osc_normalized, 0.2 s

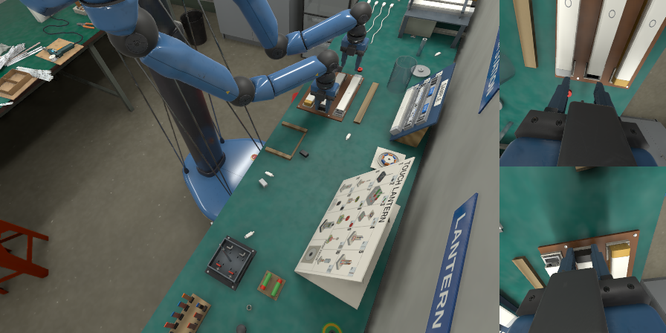R 420 212 30, 1 2 -100, -100 1 -1, 32. L 444 447 70, 0 0 -100, -100 0 0, 48. Base. Camera 670 -611 908, -36 42 -83, 86 49 -12

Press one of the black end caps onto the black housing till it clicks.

[0.011, 0.021, 0.095, 0.029, -0.018, 0.000, 0.53, 0.000, 0.000, 0.000, 0.000, 0.000, 0.000, -0.02, 0.000, 0.000, 0.000]
